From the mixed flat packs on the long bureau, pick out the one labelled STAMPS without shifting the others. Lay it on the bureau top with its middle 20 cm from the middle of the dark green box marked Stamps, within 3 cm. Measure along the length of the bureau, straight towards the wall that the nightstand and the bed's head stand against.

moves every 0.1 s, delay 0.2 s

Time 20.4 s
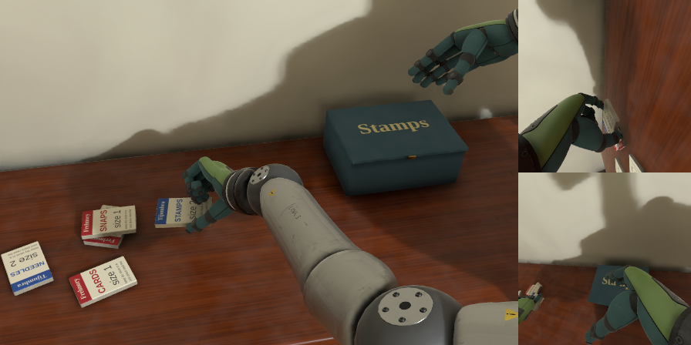C540 R573614450432565466483531594096t515488623i521606624m504606625r487607622l472604602e677629433 L477655416426567503497501400029t528474625i522404626m506456574r490460566l479461560e535594314

L539502534500511500500
L537502534500510500500
L535504533500509500500e514498526
L533505531500508500500e516498526
L531506528500507500500e518500524
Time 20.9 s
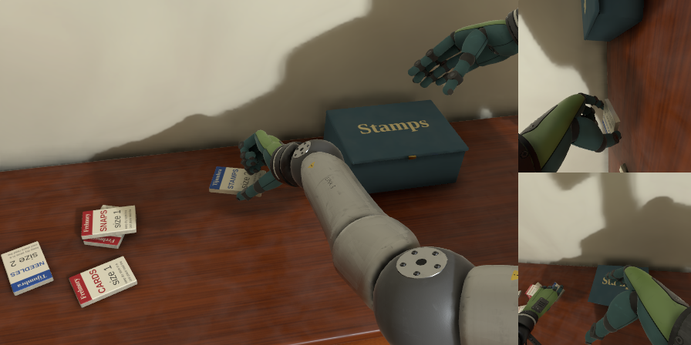C540 R573614450432565466483531594096t515488623i521606624m504606625r487607622l472604602e677629433 L498655435428567516478500402029t528474625i522404626m506456574r490460566l479461560e541594326

L528508525500506500500e519502522
L524511521500504499500
L520513519501502499500
L515515514501501500500e525513516
L510516510
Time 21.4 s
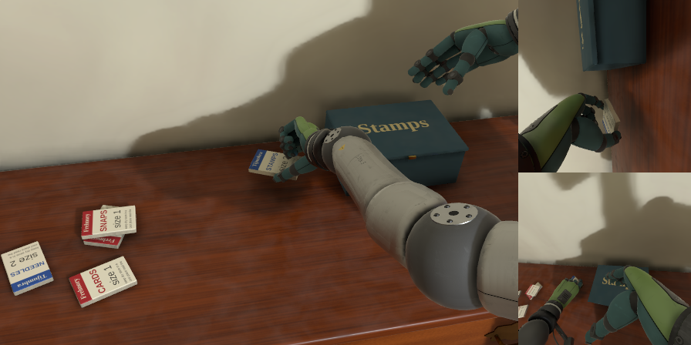C540 R573614450432565466483531594096t515488623i521606624m504606625r487607622l472604602e677629433 L513660450431568525466500406029t528474625i522404626m506456574r490460566l479461560e551595339

L506517506
L503514503
L501511501
L500508500
Lt492493499i498502500
